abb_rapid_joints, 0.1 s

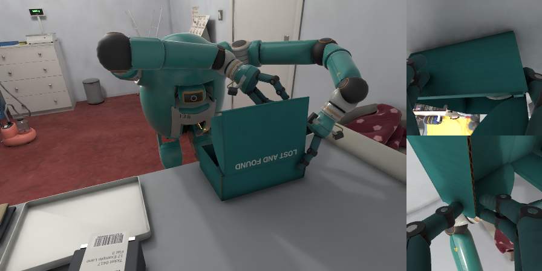R joints 130 41 -83 121 -143 71 110, 516 134 1003, 75 49 -45, -52 1 -85, 19, tips 0 -22 146, 12 14 145, -12 15 145. L joints 107 71 -84 82 -48 73 4, 546 182 836, -20 -52 -83, 93 -36 0, 116, tips 0 67 146, 12 -66 146, -12 -66 147. Torso joints 364. Base. Camera 1058 -284 1238, -84 29 -46, 34 94 -4
T_ROB_R: MoveAbsJ [130.1,40.5,-82.8,121.2,-143.4,71.2,109.8], vmax, fine, tool0;
T_ROB_R: g_MoveTo 19.5;
T_ROB_R: Set_thumb [0.0,-22.4,145.7];
T_ROB_R: Set_index [11.5,13.8,144.6];
T_ROB_R: Set_middle [-11.5,14.6,145.3];
T_ROB_L: MoveAbsJ [107.3,70.8,-83.6,81.7,-48.2,73.3,4.3], vmax, fine, tool0;
T_ROB_L: g_MoveTo 115.9;
T_ROB_L: Set_thumb [0.0,66.9,146.1];
T_ROB_L: Set_index [11.5,-66.1,146.3];
T_ROB_L: Set_middle [-11.5,-66.2,146.7];
Set_torso [364.0];
Set_base [0.0,0.0,0.0];

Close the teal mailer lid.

T_ROB_R: MoveAbsJ [130.0,40.4,-82.9,120.7,-142.7,70.7,109.5], vmax, fine, tool0;
T_ROB_R: g_MoveTo 39.3;
T_ROB_R: Set_thumb [0.0,-31.4,144.7];
T_ROB_R: Set_index [11.5,24.8,146.6];
T_ROB_R: Set_middle [-11.5,26.6,146.3];
T_ROB_L: MoveAbsJ [107.3,70.8,-83.6,81.7,-48.1,73.3,4.3], vmax, fine, tool0;
T_ROB_L: g_MoveTo 113.8;
T_ROB_L: Set_thumb [0.0,65.0,145.8];
T_ROB_L: Set_index [11.5,-66.2,146.3];
T_ROB_L: Set_middle [-11.5,-65.6,147.0];
Set_base [0.0,-0.1,0.0];
